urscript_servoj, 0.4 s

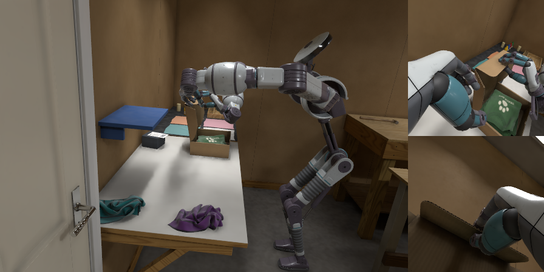R joints 125 17 -124 111 -26 -108 118, 788 63 1152, 99 -3 -15, 15 -1 99, 0, tips 20 50 152, 27 67 155, 5 68 155. L joints -35 127 52 71 -14 71 152, 766 327 1192, -45 -54 -71, -77 64 0, 47, tips 21 -24 153, 30 -92 154, 6 -92 155. Torso joints 451. Base. Camera 645 1820 1509, 4 -95 -32, -100 -7 7
servoj([2.1839, 0.2967, -2.1639, 1.9406, -0.4483, -1.8902, 2.0543]) # right
rq_move(255) # right
set_thumb([0.020, 0.050, 0.152]) # right
set_index([0.027, 0.067, 0.155]) # right
set_middle([0.005, 0.068, 0.155]) # right
servoj([-0.6171, 2.2080, 0.9054, 1.2397, -0.2383, 1.2412, 2.6579]) # left
rq_move(154) # left
set_thumb([0.021, -0.024, 0.153]) # left
set_index([0.030, -0.092, 0.154]) # left
set_middle([0.006, -0.092, 0.155]) # left
set_torso([0.451])
set_base([0.000, 0.000, 0.0000])

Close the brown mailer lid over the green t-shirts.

servoj([2.1142, 0.2903, -2.1704, 1.9123, -0.6154, -1.9642, 2.0171]) # right
set_thumb([0.025, 0.077, 0.141]) # right
set_index([0.029, 0.046, 0.146]) # right
set_middle([0.006, 0.058, 0.150]) # right
servoj([-0.6193, 2.2100, 0.9052, 1.2374, -0.2374, 1.2414, 2.6576]) # left
set_index([0.030, -0.091, 0.154]) # left
set_middle([0.006, -0.091, 0.154]) # left
set_base([0.000, 0.000, 0.0001])
